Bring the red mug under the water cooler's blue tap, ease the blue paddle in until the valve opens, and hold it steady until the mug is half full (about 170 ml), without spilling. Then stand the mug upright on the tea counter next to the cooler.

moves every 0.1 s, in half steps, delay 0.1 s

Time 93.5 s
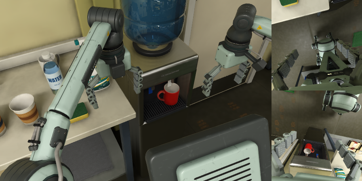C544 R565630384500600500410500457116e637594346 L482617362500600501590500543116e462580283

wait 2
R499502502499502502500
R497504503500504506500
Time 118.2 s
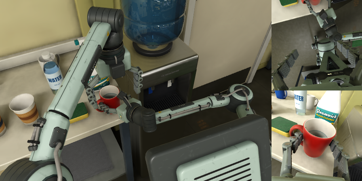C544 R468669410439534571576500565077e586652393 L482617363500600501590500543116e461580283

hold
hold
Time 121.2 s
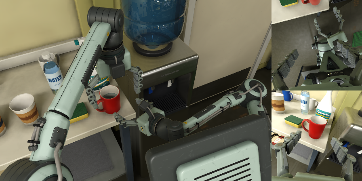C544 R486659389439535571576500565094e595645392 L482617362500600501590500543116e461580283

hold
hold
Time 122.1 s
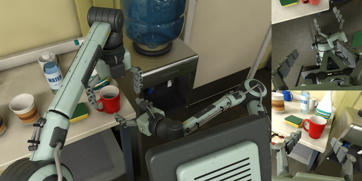C544 R486659389439535571576500565094e595645392 L482617362500600501590500543116e461580283

done
